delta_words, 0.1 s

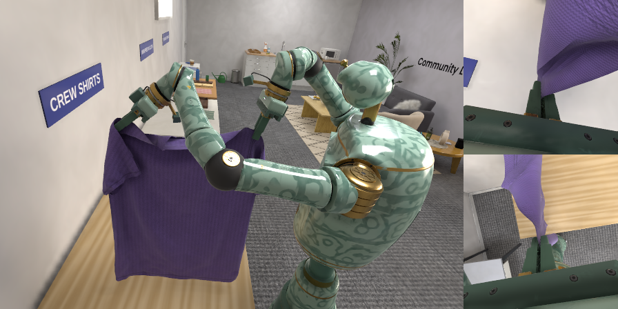R 100 302 714, -30 95 -4, -12 0 99, 3. L -281 298 685, -76 64 -13, 16 -1 -99, 3. Base. Camera 1781, 4 46 88, 100 -9 0

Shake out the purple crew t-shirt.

R right 0 tipaway 0 close 3 L right 0 tipaway 0 close 2 B500500500
